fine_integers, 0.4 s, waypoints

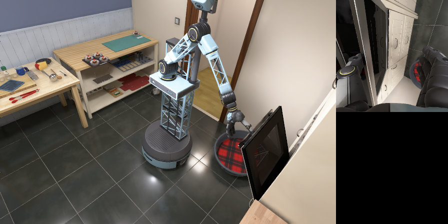R 120 809 1077, -2 62 -78, 2 -78 -62, 144, tips 0 -82 178, 30 86 178, 0 86 178, -30 85 178. Base. Camera 1188 1099 2085, -55 -51 -66, -72 69 5
11969,80857,107688,-24720,-297,115,14407,0,-8173,17808,3034,8566,17804,0,8564,17830,-3034,8535,17805,0,0,0

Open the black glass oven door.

12104,77727,104665,-24166,-307,156,14732,0,-8531,17651,3034,8570,17799,0,8510,17830,-3034,8512,17845,-3,0,-1
